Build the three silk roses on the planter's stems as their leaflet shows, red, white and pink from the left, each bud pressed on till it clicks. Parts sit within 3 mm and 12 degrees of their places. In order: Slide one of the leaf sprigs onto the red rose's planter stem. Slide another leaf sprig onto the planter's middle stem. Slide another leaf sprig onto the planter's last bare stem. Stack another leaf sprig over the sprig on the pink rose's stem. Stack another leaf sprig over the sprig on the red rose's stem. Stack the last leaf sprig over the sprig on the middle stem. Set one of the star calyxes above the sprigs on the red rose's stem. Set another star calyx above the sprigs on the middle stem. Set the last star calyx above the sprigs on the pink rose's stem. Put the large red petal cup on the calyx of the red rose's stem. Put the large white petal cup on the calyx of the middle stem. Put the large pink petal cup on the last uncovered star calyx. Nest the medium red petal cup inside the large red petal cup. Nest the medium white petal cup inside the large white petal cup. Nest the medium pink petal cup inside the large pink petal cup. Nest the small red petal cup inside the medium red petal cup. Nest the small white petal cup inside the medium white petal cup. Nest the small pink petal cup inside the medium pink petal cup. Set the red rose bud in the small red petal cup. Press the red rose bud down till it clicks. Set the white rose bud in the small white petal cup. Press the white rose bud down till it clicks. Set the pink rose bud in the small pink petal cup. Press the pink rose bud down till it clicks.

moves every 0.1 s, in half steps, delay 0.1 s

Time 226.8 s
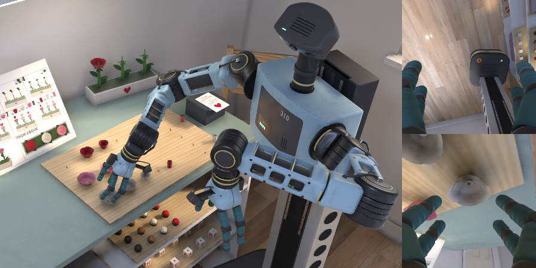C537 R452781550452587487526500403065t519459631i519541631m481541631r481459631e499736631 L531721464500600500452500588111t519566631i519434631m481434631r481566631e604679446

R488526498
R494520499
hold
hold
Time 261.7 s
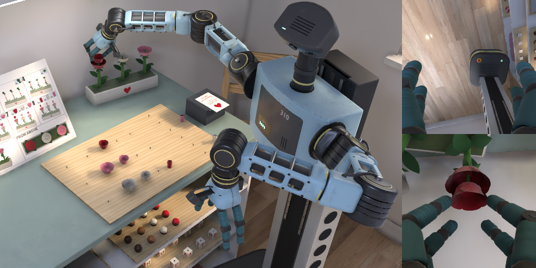C537 R423746700458582540428498430040t518472631i519529631m481524630r481476630e523698672 L531721464500600500452500588111t519566631i519434631m481434631r481566631e604678445

R504502497
R504508499
R504510499
R504510499
hold
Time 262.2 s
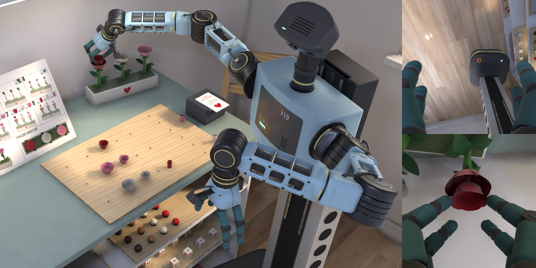C537 R423748700458582540428498430040t518472631i519529631m481524630r481476630e523698672 L531721464500600500452500588111t519566631i519434631m481434631r481566631e604678446

hold
R504500499
hold
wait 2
Rt500501500i500498500
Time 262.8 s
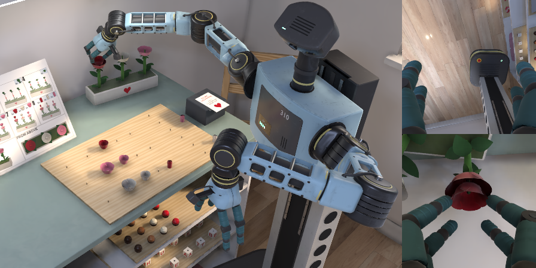C537 R423749700458582540429498430041t518472631i519529631m481524630r481476630e523698672 L531721464500600500452500588111t519566631i519434631m481434631r481566631e604678446

Rt500499500i500499500
Rt500498500i500502500m500502500r500498500
Rt500496500i500504500m500505500r500495500
Rt500495500i500505500m500505500r500495500
Rt500497500i500503500m500506500r500493500
Ri500501500
Rm500504501
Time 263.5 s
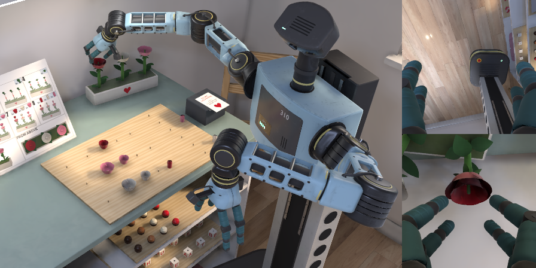C537 R423749700458582540428498430050t518467631i519533631m481530630r481470631e523698672 L531721464500600500452500588111t519566631i519434631m481434631r481566631e604678445

hold
hold
R505490491500498500500t500498500i500502500m500503500r500497501
R509480478500494500500m500502500
R519470451500488500500
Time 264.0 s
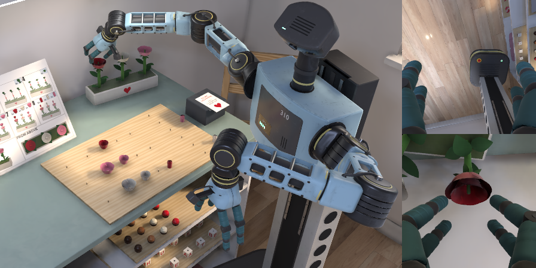C537 R424748699458582539429498430051t518466631i519534631m481534631r481467631e523698672 L531721464500600500452500588111t519566631i519434631m481434631r481566631e604678445

R531466421500480500500
R541470395500474498500
R546478378499468496500e543470514
R549486369497466496500e538480512
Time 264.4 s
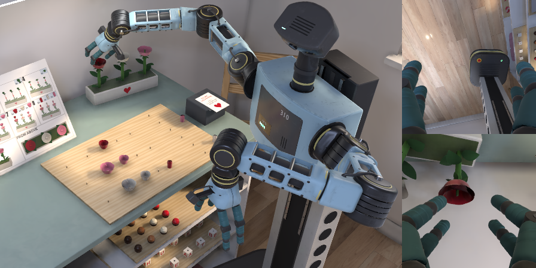C537 R428743686454582535437498422053t518465631i519535631m481535631r481465631e530691674 L531721464500600500452500588111t519566631i519434631m481434631r481566631e604678446

R549490365497464496500e529482508
R551496365497464496500e525484506
R551500365497464496500e517488504
R551504365497464496500e510494502
